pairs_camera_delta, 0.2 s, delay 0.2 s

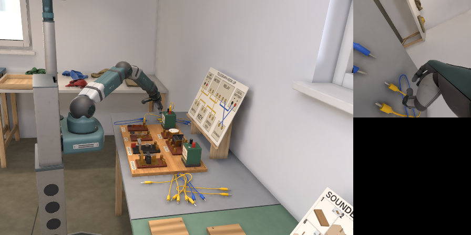R -105 -34 2192, 34 87 34, -2 -36 93, 11, tips 17 28 106, 17 66 108, 7 43 74. Base. Camera 755, 7 -94 -33

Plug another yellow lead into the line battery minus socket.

position x=-2 y=+13 z=+4 rotation rx=+0.0 ry=+0.1 rz=+0.0 grip=+2 thumb thumb_x=+0 thumb_y=-2 thumb_z=+0 index index_x=+0 index_y=+1 index_z=+0 middle middle_x=+0 middle_y=+0 middle_z=+0 | base forward=+0 left=+0 turn_left=+0.0
